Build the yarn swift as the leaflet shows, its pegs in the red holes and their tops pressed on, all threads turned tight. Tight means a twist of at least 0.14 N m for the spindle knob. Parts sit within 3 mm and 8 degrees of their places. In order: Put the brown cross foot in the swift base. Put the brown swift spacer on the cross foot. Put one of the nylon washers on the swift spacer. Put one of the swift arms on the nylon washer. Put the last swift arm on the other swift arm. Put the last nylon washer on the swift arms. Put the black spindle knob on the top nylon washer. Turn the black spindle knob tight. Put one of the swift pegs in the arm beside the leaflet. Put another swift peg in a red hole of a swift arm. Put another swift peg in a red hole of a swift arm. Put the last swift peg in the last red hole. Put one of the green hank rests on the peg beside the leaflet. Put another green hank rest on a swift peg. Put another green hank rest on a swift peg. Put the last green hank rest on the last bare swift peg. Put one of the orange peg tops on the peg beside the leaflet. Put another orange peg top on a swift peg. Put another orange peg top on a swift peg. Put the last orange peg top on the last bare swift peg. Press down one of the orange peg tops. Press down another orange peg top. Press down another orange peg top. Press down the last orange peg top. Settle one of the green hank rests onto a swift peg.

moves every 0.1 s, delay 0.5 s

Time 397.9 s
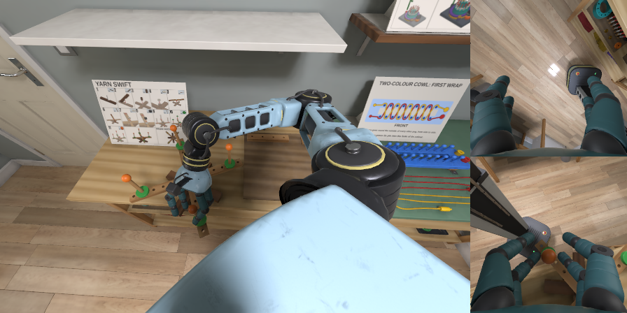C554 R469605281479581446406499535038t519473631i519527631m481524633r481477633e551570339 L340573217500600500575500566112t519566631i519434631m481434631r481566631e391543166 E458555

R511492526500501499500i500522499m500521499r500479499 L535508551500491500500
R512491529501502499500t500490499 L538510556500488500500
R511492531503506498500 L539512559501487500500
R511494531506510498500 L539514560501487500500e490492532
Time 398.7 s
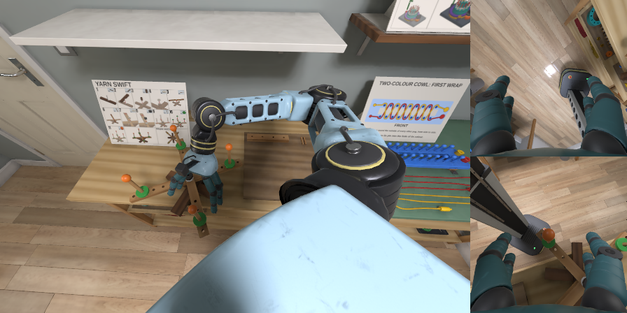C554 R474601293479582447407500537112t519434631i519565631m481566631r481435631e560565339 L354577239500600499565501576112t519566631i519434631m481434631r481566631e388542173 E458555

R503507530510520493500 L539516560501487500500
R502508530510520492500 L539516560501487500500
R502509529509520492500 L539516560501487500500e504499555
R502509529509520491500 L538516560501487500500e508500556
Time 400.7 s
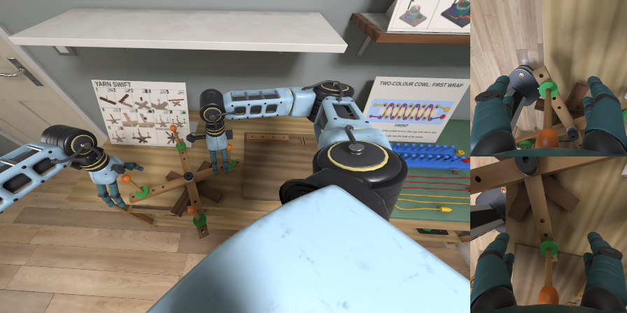C555 R486621337500600500483500599112t519433631i519566631m481566631r481434631e562563338 L410622308500600500509500600112t519566631i519434631m481434631r481566631e395552234 E458555

hold
hold
R500499499
hold
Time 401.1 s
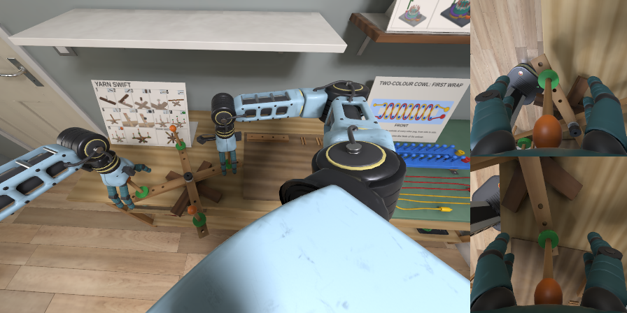C555 R493623338500600500483500599112t519433631i519566631m481566631r481434631e569561335 L415623307500600500509500600112t519566631i519434631m481434631r481566631e395552235 E458555

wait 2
R499499498
hold
R499499498
hold
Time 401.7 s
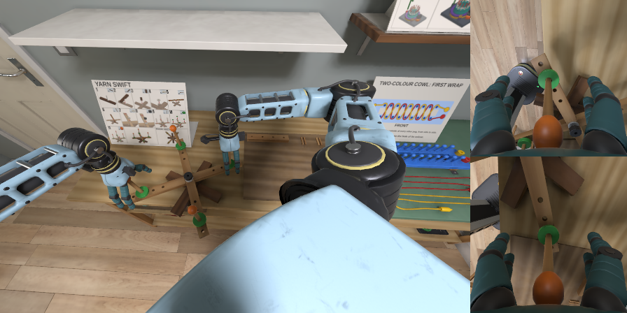C555 R494623338500600500483500599112t519433631i519566631m481566631r481434631e570561335 L415623307500600500509500600112t519566631i519434631m481434631r481566631e395552235 E458555

hold
R499502498 L500502498
R499505498 L499505497
R499507498 L499507497
R500506499 L499506498501499500500
R500505499 L500505499
R500504499 L500504499
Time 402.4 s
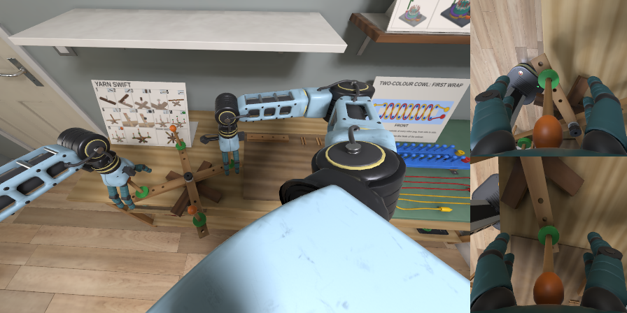C555 R494623338500600500483500599112t519433631i519566631m481566631r481434631e570561335 L415623307500600500509500600112t519566631i519434631m481434631r481566631e395552235 E458555

R500504499 L500504499500500500500
R500505499 L500505499
R500506499 L499506499
R499507499 L499507500
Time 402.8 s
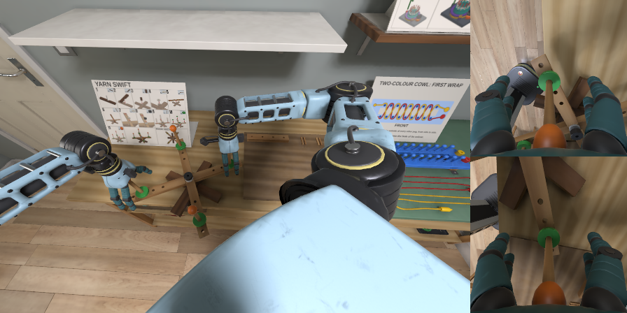C555 R494626338500600500483500599112t519433631i519566631m481566631r481434631e570562335 L415626307500600500509500600112t519566631i519434631m481434631r481566631e395553235 E458555

R499508500 L499508500
R499509500 L499509500
R500509500 L499509500
hold
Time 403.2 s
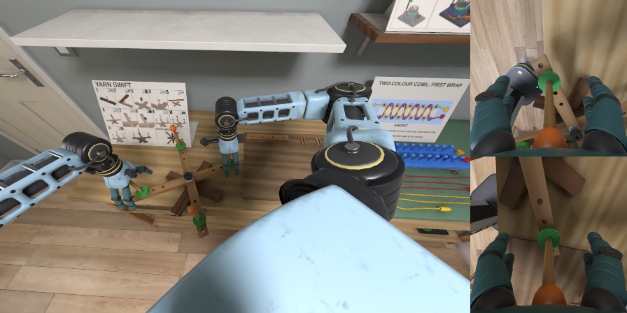C554 R493626338500600500483500599112t519433631i519566631m481566631r481434631e569562336 L414626308500600500509500600112t519566631i519434631m481434631r481566631e395554235 E458555

hold
hold
R500500500 L500501499
R499493499 L501493499
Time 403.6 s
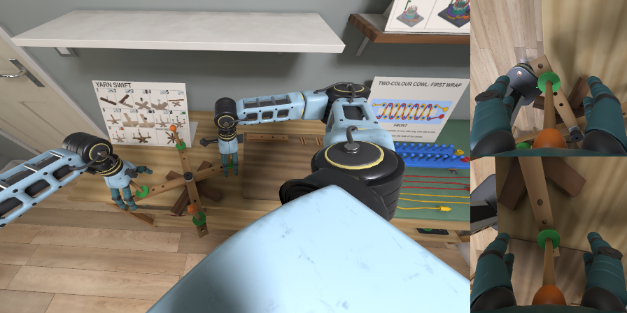C554 R493627339500600500483500599112t519433631i519566631m481566631r481434631e568563336 L414627308500600501509499600112t519566631i519434631m481434631r481566631e395554236 E458555

R495490499 L506490499
R489488497e490497505 L513488497
R483489494 L521489495
R478492492 L526492494
R473496493 L528496496
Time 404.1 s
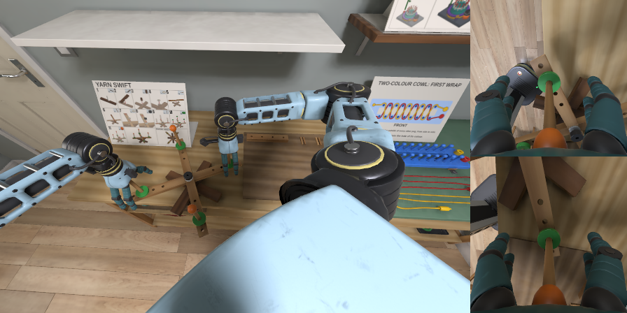C554 R493626339500600500483500599112t519433631i519566631m481566631r481434631e569562336 L414626308500600500509500600112t519566631i519434631m481434631r481566631e395554236 E458555

R470498494 L530499496500501500500
R465498497501502500500 L535499495500504500500
R460498500501503500500 L540498492500508500500
R459497509501506500500 L543497488500513499500
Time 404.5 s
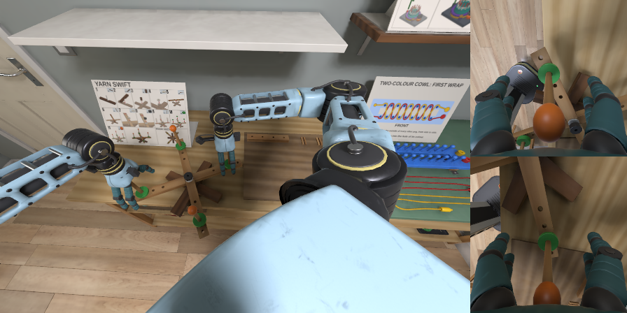C555 R488623337500600500483500599112t519433631i519566631m481566631r481434631e565562337 L420622306500600500509500600112t519566631i519434631m481434631r481566631e396552235 E458555

R460497520500508501500 L544497483500518499500
R463496536500511501500 L544496478500522500500
R464496547501513501500 L543496475500524500500e504494505
R464496550501513501500 L541497473499524500500
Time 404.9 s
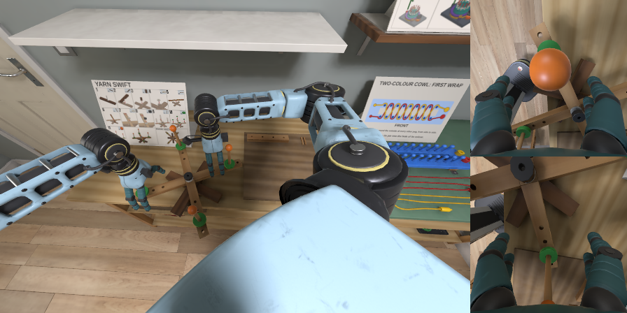C555 R475622336501600500485500599112t519433631i519566631m481566631r481434631e553566339 L433622305499600500514500599112t519566631i519434631m481434631r481566631e398552238 E458555

R463498546501512501500 L539499473499522499500
R460500534501510501500 L538501473499518499500
R459503523502507501500 L537503473500513499500
R462504512 L533505475
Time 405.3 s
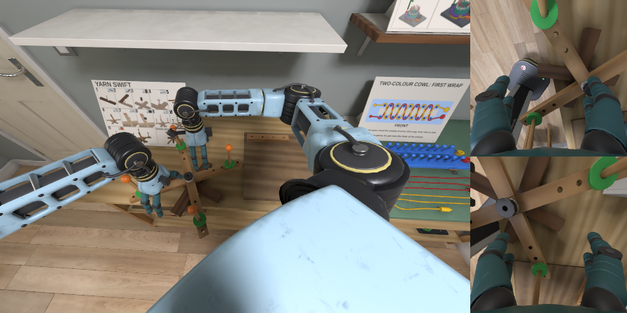C555 R464621347501600499496501600112t519433631i519566631m481566631r481434631e540567341 L446621299499600501535499594112t519566631i519434631m481434631r481566631e400551240 E458555

R467504506 L528505479
R472503503 L524505482
R477503502 L520504485
R485502501 L514502490
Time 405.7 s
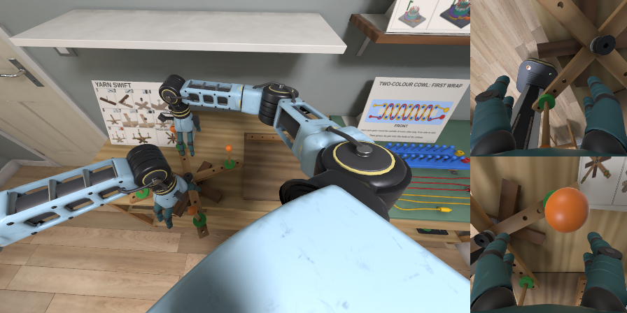C555 R451622360501600498508502600112t519433631i519566631m481566631r481434631e524566339 L460622290500600500555500583112t519566631i519434631m481434631r481566631e402550243 E458555

R493501500 L507501494
hold
hold
hold
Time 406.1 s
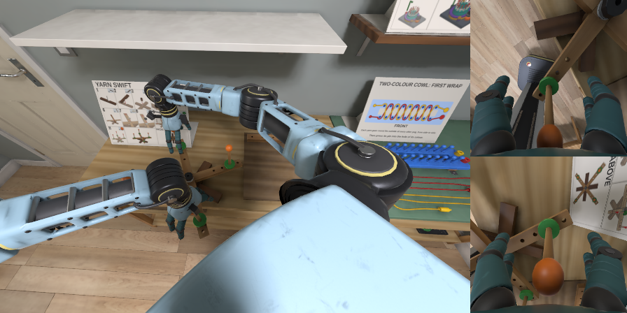C555 R441623362501600499509501600112t519433631i519566631m481566631r481434631e512565335 L468623284500600501557499582112t519566631i519434631m481434631r481566631e405552245 E458555

R501502499 L500502499499501500500
R501505499 L500505499
R501507499 L500507499
R501507499 L500507499
R501505499 L500506499
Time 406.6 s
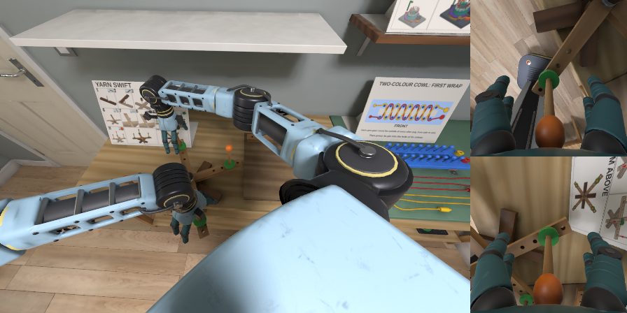C555 R439624362500600500509500600112t519433631i519566631m481566631r481434631e510565334 L470624283500600500557500582112t519566631i519434631m481434631r481566631e405552246 E458555

R501504498 L500504499
R500504498 L500504499
R500505499 L500505499
R500506500 L499506499
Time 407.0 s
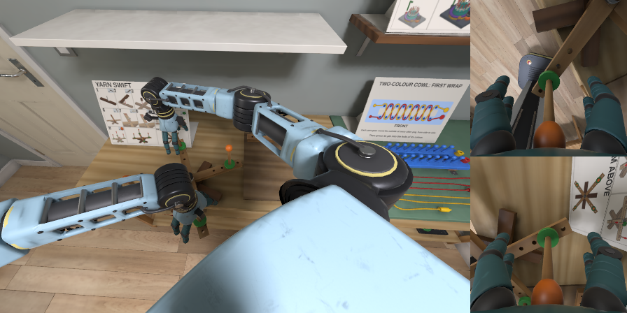C555 R439626362500600500509500600112t519433631i519566631m481566631r481434631e510566333 L470626283500600499558500582112t519566631i519434631m481434631r481566631e406553246 E458555

R500507500 L499507500
R500509500 L499508500
R501510500 L499508500
hold
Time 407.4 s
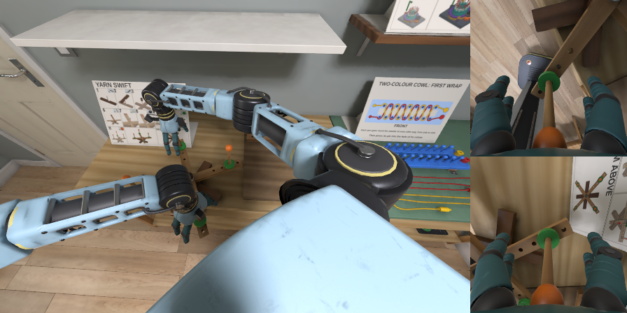C554 R438627362500600500509500600112t519433631i519566631m481566631r481434631e509566334 L470627283500600500558500582112t519566631i519434631m481434631r481566631e405554247 E458555

L498507501
hold
hold
L499507500
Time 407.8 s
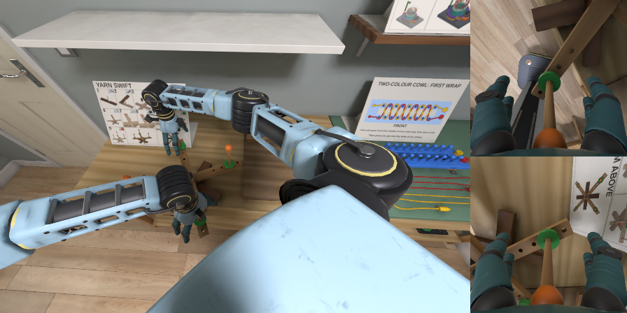C554 R438627363500600500509500600112t519433631i519566631m481566631r481434631e508566334 L470628284500600500558500581112t519566631i519434631m481434631r481566631e405554247 E458555

hold
R501505500 L499503500
R501497500 L500496500
R504492499 L498491501
R510488498 L495488503
R518488496 L491488505
R524490495 L487491508
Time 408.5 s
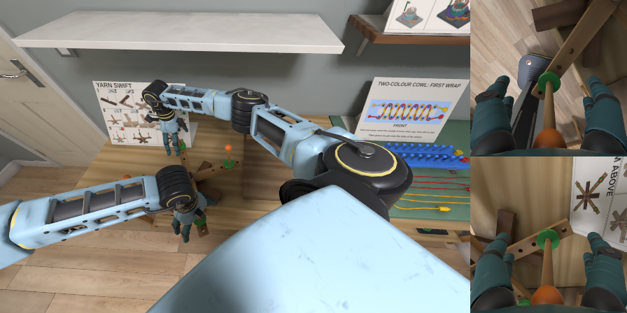C554 R438627363500600500509500600112t519433631i519566631m481566631r481434631e508566334 L469627284500600500558500581112t519566631i519434631m481434631r481566631e405554248 E458555

R528495496 L482495512
R528498497 L478498514
R526495497 L479497514
R524487496 L481494512
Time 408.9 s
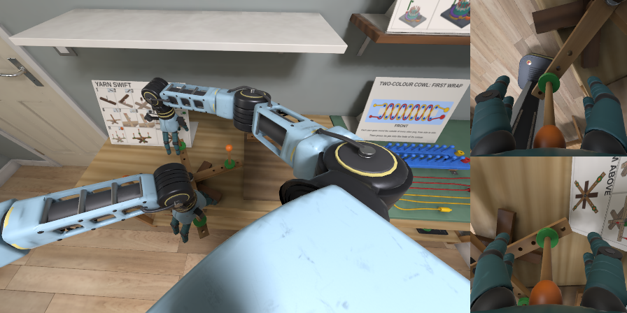C555 R440625362500600500509500600112t519433631i519566631m481566631r481434631e514565335 L469624284500600499558500582112t519566631i519434631m481434631r481566631e405552245 E458555

R525477492 L481486510
R528467487 L478475509
R527465479 L474469505
R520471471 L471469498
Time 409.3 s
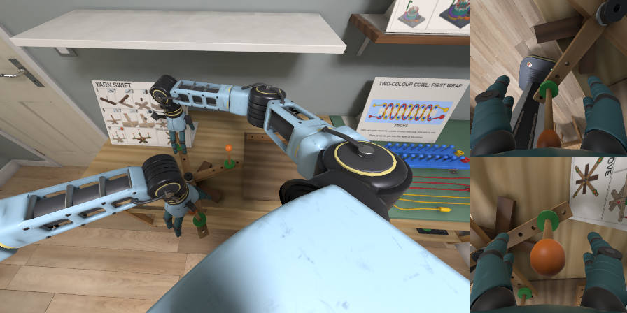C555 R450623361500600501509499600112t519433631i519566631m481566631r481434631e524566339 L462623289500600499558500582112t519566631i519434631m481434631r481566631e402551243 E458555

R512477460 L470474487
R507481448 L470480475
R507481441 L468484464
R511478441 L466485455
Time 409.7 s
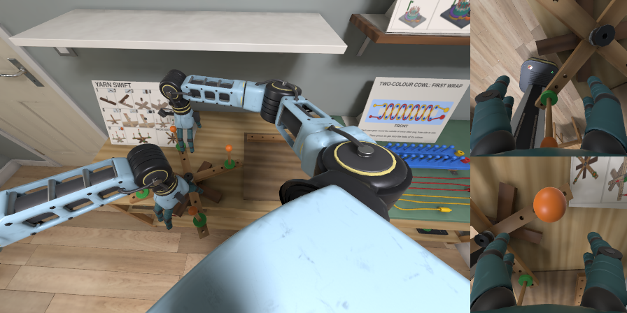C555 R458615358499600501509499600112t519433631i519566631m481566631r481434631e534563341 L456617292500600499558500582112t519566631i519434631m481434631r481566631e400548240 E458555

R514478449 L464483454e477490445
R515480462 L462481459
R512486476 L465481469
R507492488 L471483479
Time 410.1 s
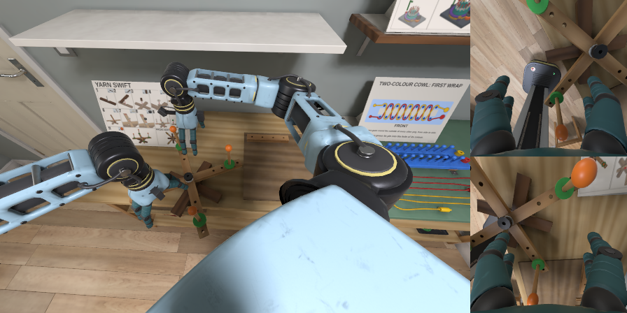C555 R462607345499600501509499600112t519433631i519566631m481566631r481434631e539562341 L446609288501600500558500582112t519566631i519434631m481434631r481566631e393544230 E458555

L480488489
L490493495
hold
hold
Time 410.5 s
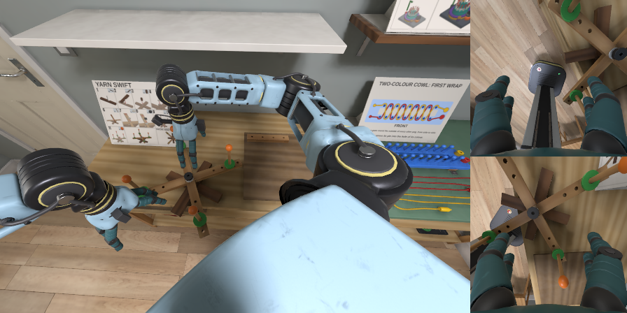C554 R466600330499600501509499600112t519433631i519566631m481566631r481434631e541561342 L433603274501600501558499582112t519566631i519434631m481434631r481566631e386541212 E458555

hold
R492500496500499501500t500506500i500494500m500494500r500506500
R481500493500499503500t500512500i500488500m500488500r500512500
R468502495500498507500t500511500i500488500r500512500
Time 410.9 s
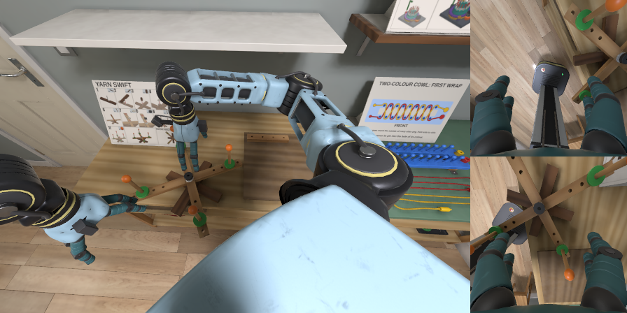C555 R467599328500600500509500600112t519433631i519566631m481566631r481434631e541560342 L427599270500600500558500582112t519566631i519434631m481434631r481566631e385540206 E458555

R458505499501498512500t500511500i500489500m500490500r500511500
R453508508501497517500t500511500i500489500m500490500r500511500
R451511514502497521500t500511500i500489500m500490500r500511500
R455512512502497521500t500511500i500489500m500490500r500511500
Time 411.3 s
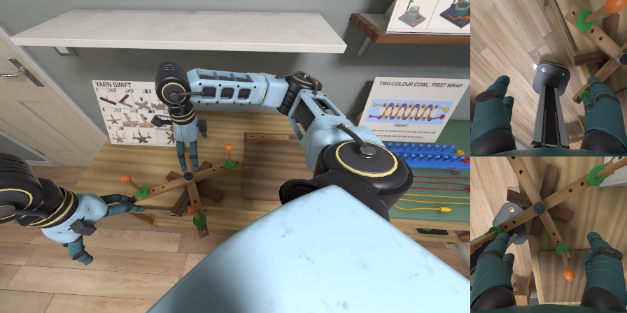C555 R466599327499600500509500600110t519437632i519563631m481563632r481437631e538561342 L427599270500600500558500582112t519566631i519434631m481434631r481566631e385540207 E458555

R462513504501497519500t500510500i500489500m500490500r500511500
R471513487501497518500t500504500i500496500m500490500r500504500
R478514471501497519500t500504500i500496500m500497500r500504500
R484516456501496521500i500497500m500496500r500503500
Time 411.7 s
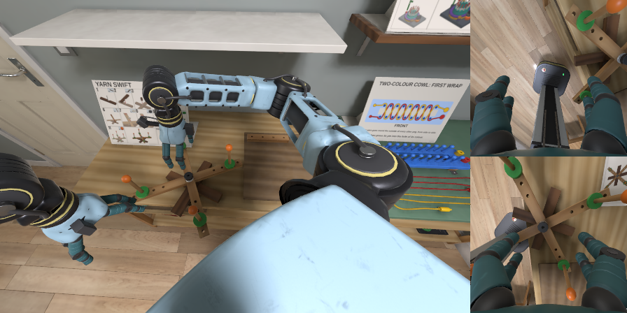C555 R452601328486599500506501600080t519452632i519549631m481550632r481451632e533563341 L427599270500600500558500582112t519566631i519434631m481434631r481566631e385540207 E458555

R488520449500496523500t500506499i500491499m500493499r500509499
R488528452499496523500t500501500i500498500m500498500r500502500
R485536460499496523500t500499500
R483540472499496519500m500502500
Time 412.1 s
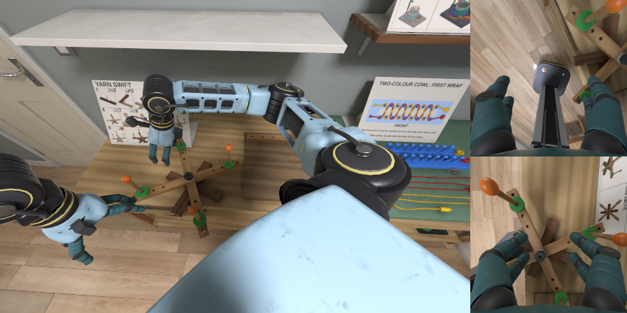C555 R439605328466594501503500600061t519462632i519539631m481539632r481461632e532567340 L427599270500600499558500582112t519566631i519434631m481434631r481566631e385540206 E458555

R482540481499497514500r500498500
R484531489
R486521495500499504500
R488511497
